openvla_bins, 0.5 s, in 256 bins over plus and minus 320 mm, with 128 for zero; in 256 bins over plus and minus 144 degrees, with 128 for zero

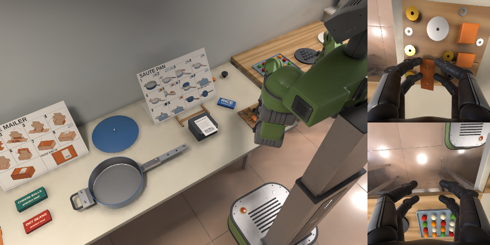R 757 -267 1595, 3 64 77, -88 39 -28, 43, tips 18 -30 146, 18 30 147, -18 30 147, -18 -30 147. L 472 -100 1574, 10 71 70, -84 44 -32, 23, tips 18 18 145, 18 -21 146, -18 -20 146, -18 18 145. Base. Camera 2041, -3 -64 -77

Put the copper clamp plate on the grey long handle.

128 128 128 128 128 128 89 128 128 128 128 128 128 128 128 128 128 128 128 124 121 118 128 131 130 16 128 128 128 128 129 128 128 129 128 128 127 128 128 128 128
